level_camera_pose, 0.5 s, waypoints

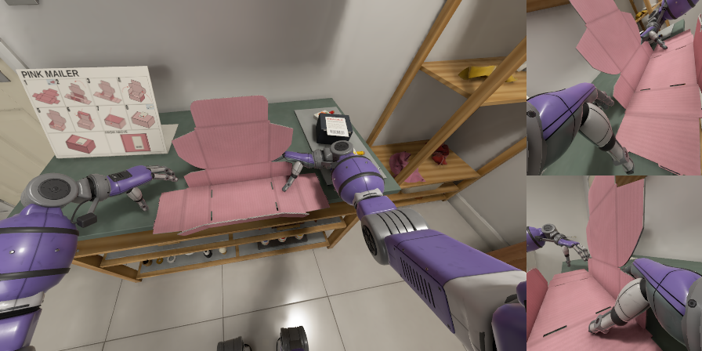R 43 493 382, -64 66 -39, -73 -36 58, 83, tips 29 0 126, 20 100 125, 4 97 126, -12 94 122. L -314 467 304, 16 97 19, -60 25 -76, 96, tips 15 12 123, 21 -105 124, 4 -106 125, -13 -107 122. Base. Head -9 52. Camera 1268, 0 78 62, 100 0 0
R511623346436566461427464558083t500500500i500500500m500500500r500500500 L422617326516597519440525424096t500500500i500500500m500500500r500500500 B500500500 E500500

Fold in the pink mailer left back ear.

R510625345435566462427462557085t486498500i501499501m500501500 L432621334523591533448541425096
